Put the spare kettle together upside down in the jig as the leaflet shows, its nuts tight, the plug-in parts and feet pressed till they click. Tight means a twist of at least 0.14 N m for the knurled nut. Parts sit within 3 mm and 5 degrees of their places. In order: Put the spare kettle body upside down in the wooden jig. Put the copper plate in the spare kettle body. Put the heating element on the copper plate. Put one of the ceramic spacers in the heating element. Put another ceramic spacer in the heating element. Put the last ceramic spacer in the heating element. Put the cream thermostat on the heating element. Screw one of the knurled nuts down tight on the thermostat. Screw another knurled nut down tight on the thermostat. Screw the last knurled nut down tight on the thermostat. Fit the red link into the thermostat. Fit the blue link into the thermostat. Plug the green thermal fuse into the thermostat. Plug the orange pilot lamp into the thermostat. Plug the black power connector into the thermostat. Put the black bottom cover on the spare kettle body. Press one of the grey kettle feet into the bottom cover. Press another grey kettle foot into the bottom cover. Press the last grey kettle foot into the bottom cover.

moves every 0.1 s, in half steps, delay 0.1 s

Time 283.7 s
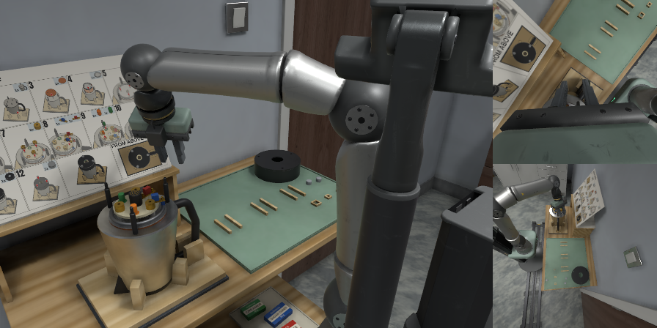C527 R466595442504593535599501487028e545548382

R559524604489480501500
R559526604489480501500
R557530602487482500500
R557530602489482498500
R556532604490482499500
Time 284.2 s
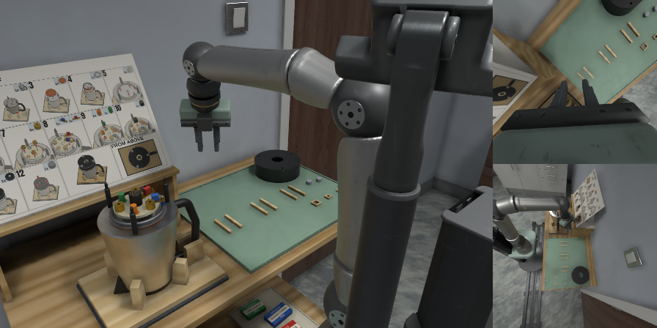C527 R481602468499597525600500504028e543549387

R555536601490482499500
R555540601489482498500
R555540601489482498500
R555542601489482498500
R555544598490482496500
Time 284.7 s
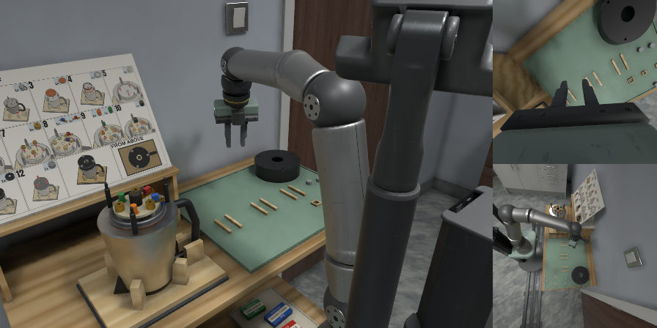C527 R497613497497599513598501521028e535553406

R555544598490482496500
R554544600491482498500
R555546601490482496500
R554550594491484495500
R544556580493486496500
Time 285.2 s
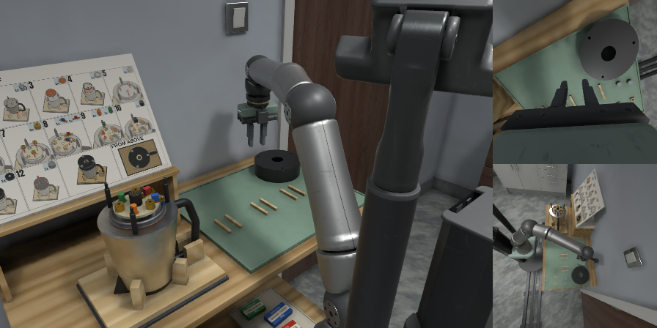C527 R512626524499600503593500537028e532567434

R531554559494490498500
R515546532
R505530510
R500512500
R500504500
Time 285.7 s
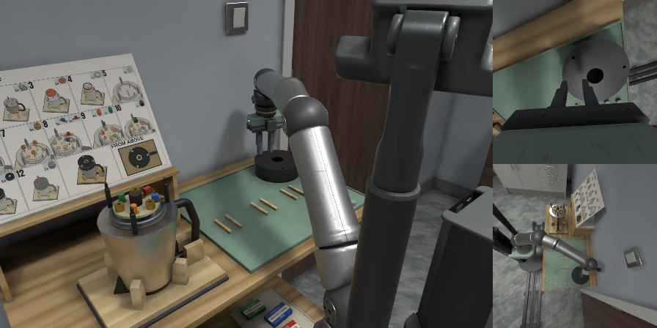C527 R516636532500600500591500541028e532575443

hold
hold
R500510497501498498538
R500520497
R500530500
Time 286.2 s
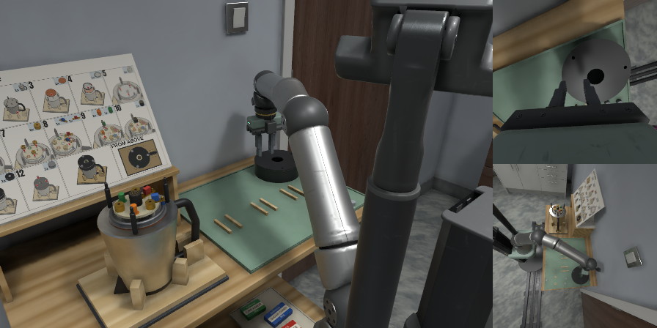C527 R516638532500600500591500542064e532574443

R500536500
R500530500
R500520500
R500510500
hold
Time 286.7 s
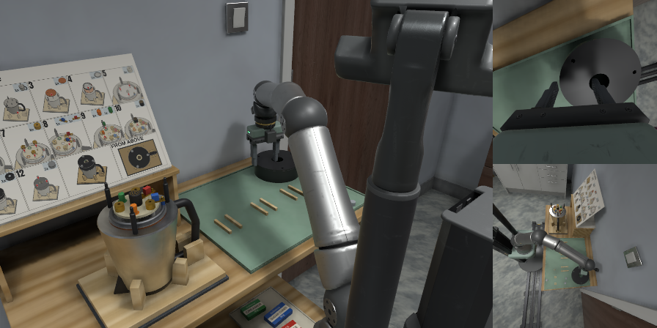C527 R516645532500600500591500542066e531575443

hold
R500500500500500500460
R500500500500500500460
R500500500500500500460
R500500500500500500490
R500498500500500500490
R500486500500500500490
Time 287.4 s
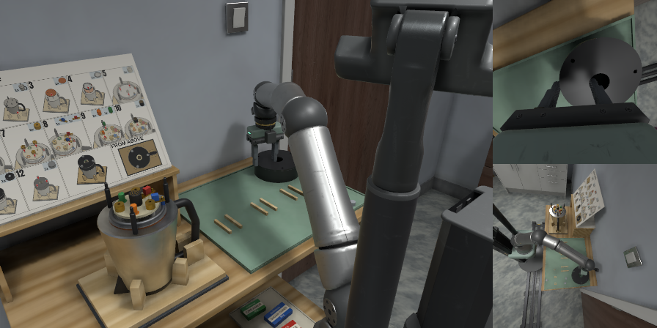C527 R516645532500600500591500542059e531575443

R498466499
R490440484
R478422468
R460422442
R447434420
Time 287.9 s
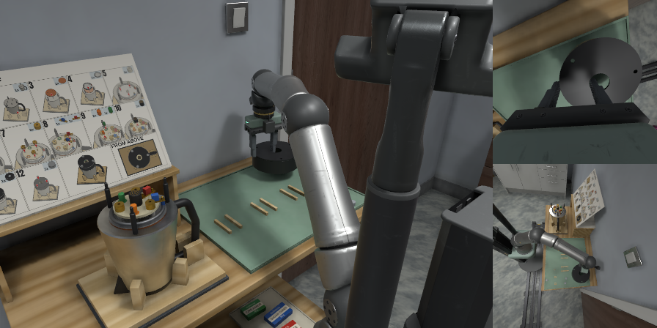C527 R513631527500600501591500542059e531569436

R439440408
R439442408
R439442408
R439442408
R439444408
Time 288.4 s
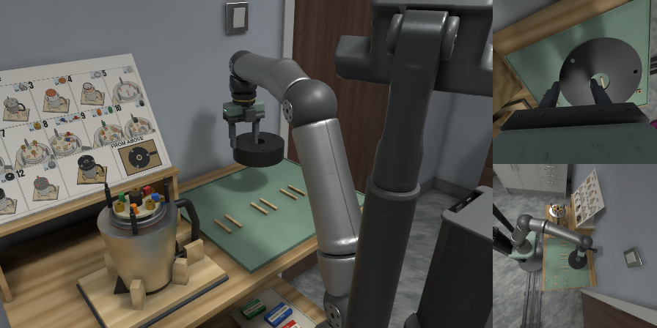C527 R494613499500600501591500542059e531557415

R439444408
R438442407
R439442408
R438444409
R438444409
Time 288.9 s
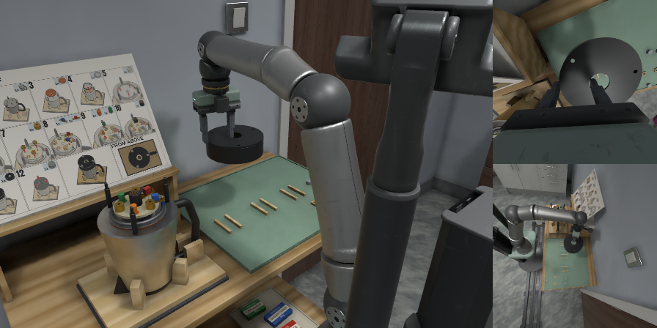C527 R479599475500600501591500542059e532553402

R438444407
R438448407
R436452405
R435458404
R435464401
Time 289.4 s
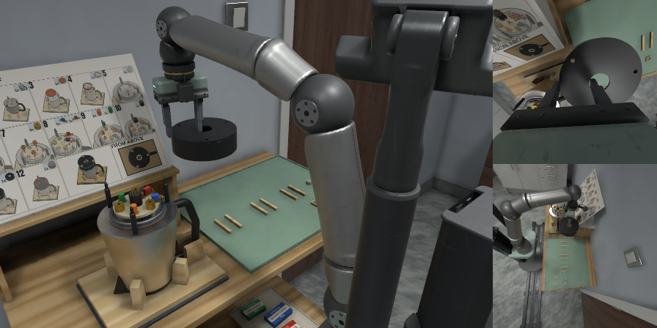C527 R460583446500600501591500542059e530552395

R433470400
R433474400
R435480401
R441498412
R454518428
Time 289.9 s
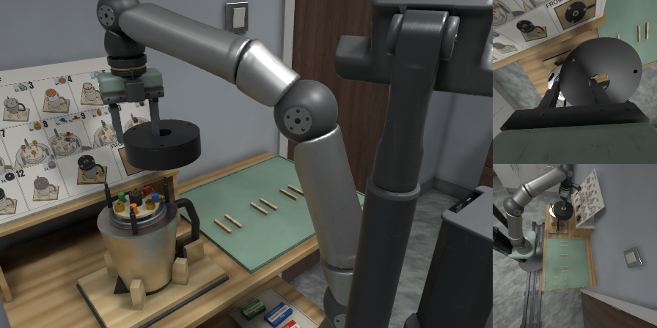C527 R443577421500600501591500542059e521554392

R473530461500502500500
R492530488
R500518500
hold
hold
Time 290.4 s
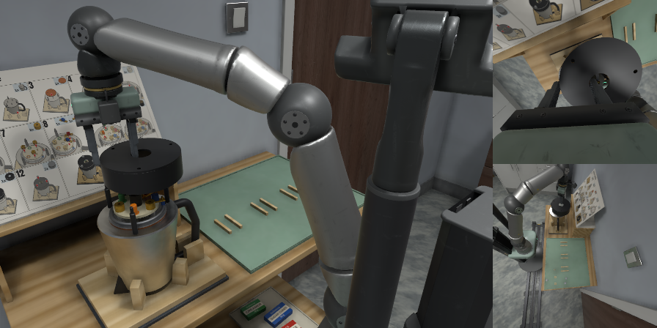C527 R438584414500600501591500541059e521553391

hold
R498498490
R496498478
R493498465
R491498458
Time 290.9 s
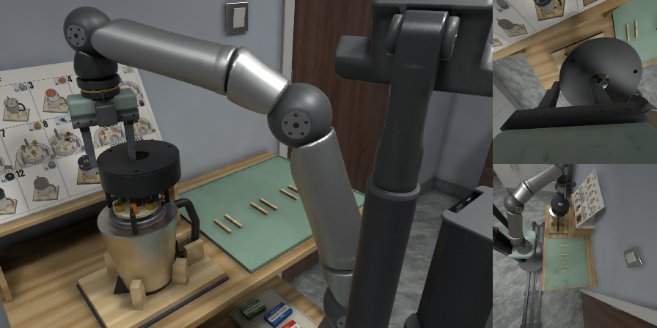C527 R437583410500600501591500541059e521553390

R492498461498500499500
R494502474
R498512487
R500524494
R500538500
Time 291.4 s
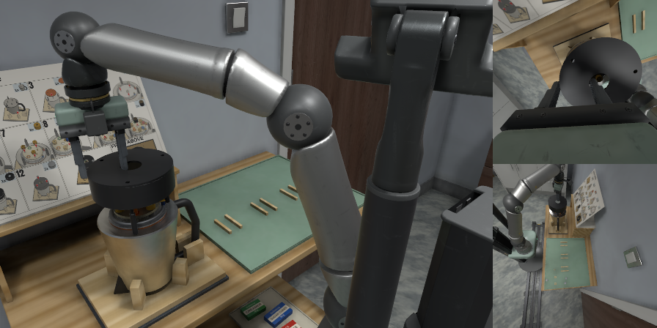C527 R436586403500600500591500541059e521553388

R500546500
R500540500
R500528500
R500520500
R500514500
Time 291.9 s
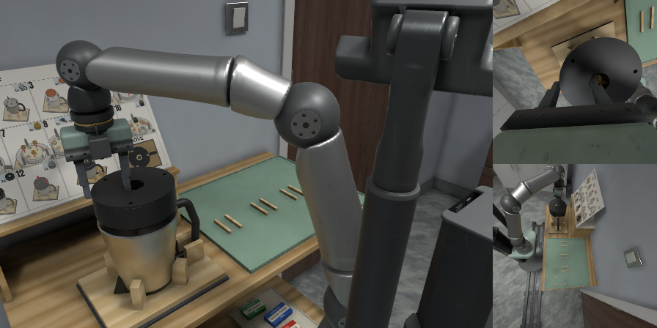C527 R436597403500600500591500541059e523552387

R500510500
R502510501
hold
R500502500
hold
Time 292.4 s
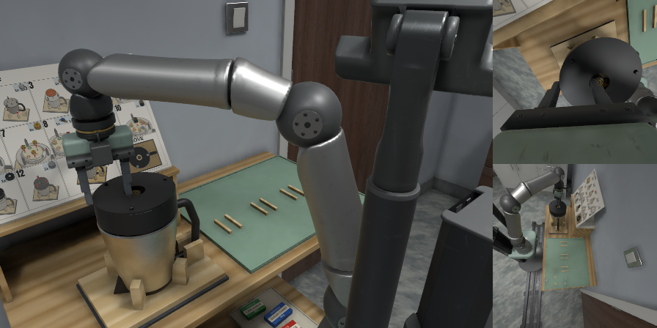C527 R436598403500600500591500541059e524552387

R500498500500500500500
R500500500500500500510
R500500500500500500505
hold
hold
R500498500
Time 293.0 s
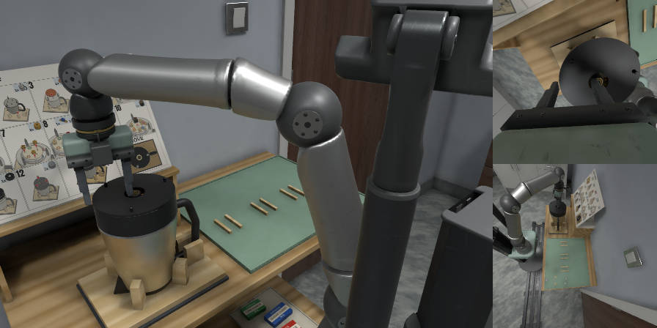C527 R436598403500600500591500541064e524552387

R500484500
R502468504
R515454526
R527450555
R540472582
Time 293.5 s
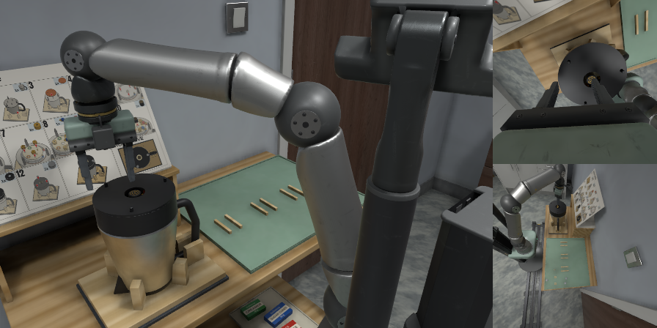C527 R439589409500600500591500541064e524552389

R549500603
R555512614
R557514615
R555514614
R553514612
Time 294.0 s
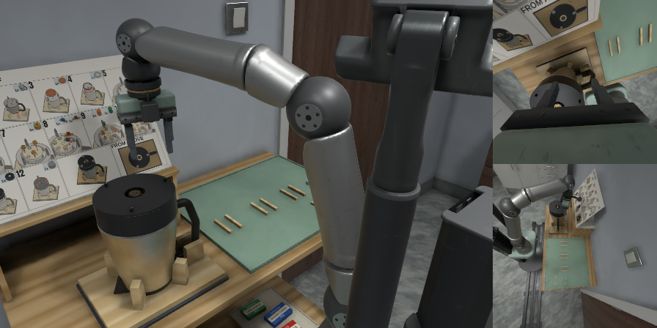C527 R454591440500600499591500541064e529552394

R553514612
R556514612
R555514614
R555514614
R558516611
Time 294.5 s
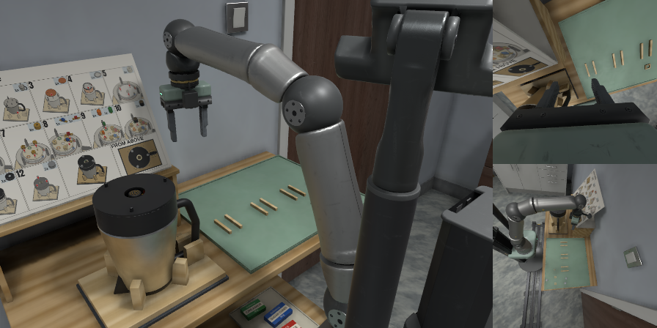C527 R469595471500600499591500541064e527555405

R560518608
R567524603
R574532595
R584538586502498501500
R591544576
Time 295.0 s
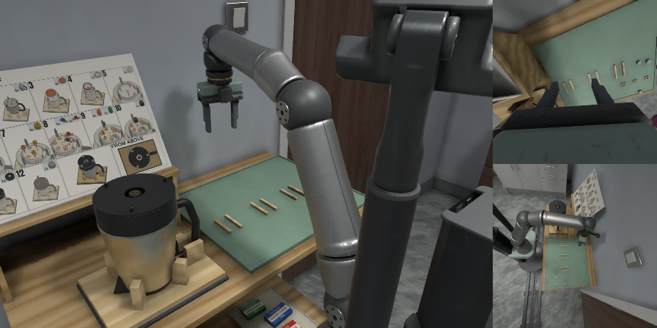C527 R489603499500600499591500542064e528560419

R595550561
R600556550
R603558537
R604562527
R606564518
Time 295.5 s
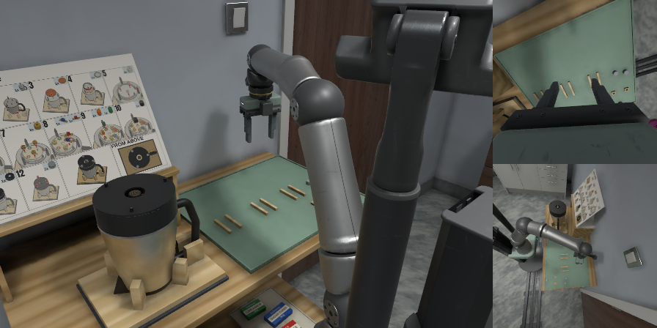C527 R517618512500600500591501542064e536560424

R607566514
R607564511
R604566511
R590570509
R570570508
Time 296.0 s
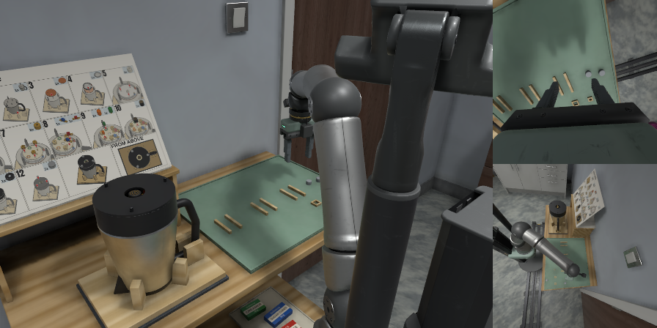C527 R546637515499600500591501542064e544561427

R539556504
R514538502
R503518500
R501506498
hold
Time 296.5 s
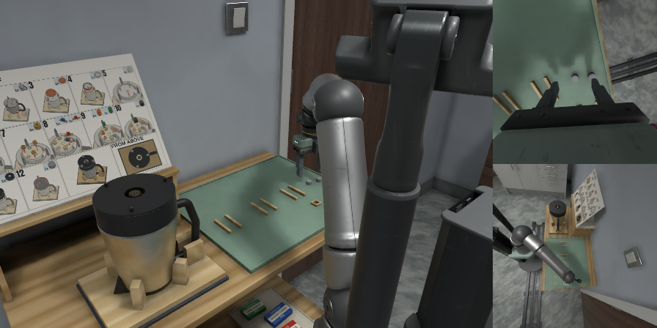C527 R551647515500600500591500542064e545562429

hold
R499510502500500500465
R499520502
R500528500
R501532498
R500530500
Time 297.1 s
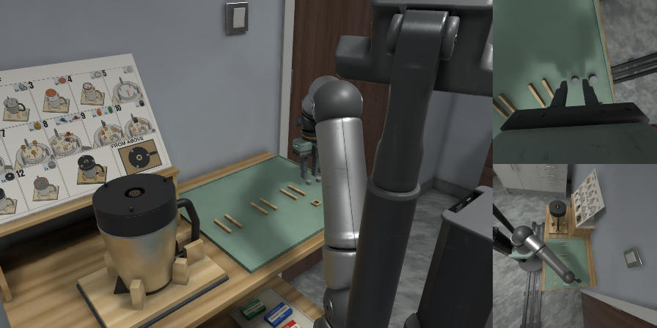C527 R551651516500600500591500542029e545563431

R500522500
R500510500
hold
hold
R500500500498500499471
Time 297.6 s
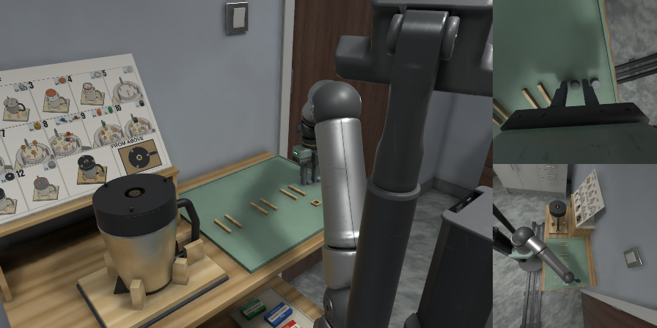C527 R551655516500600500591500542029e545564432

hold
hold
hold
R500492500
R500478500
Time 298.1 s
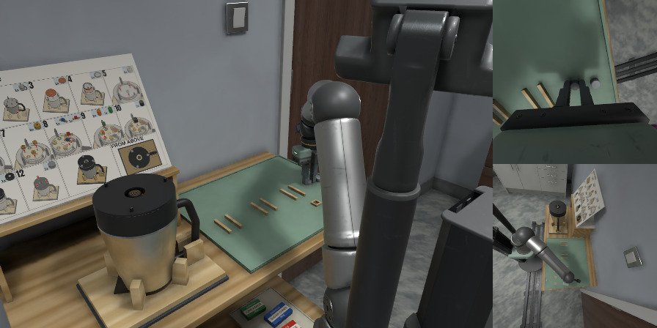C527 R551655516500600499591500542017e545564432

R488456495
R471432488
R446426474
R418440461
R397452454500500500500
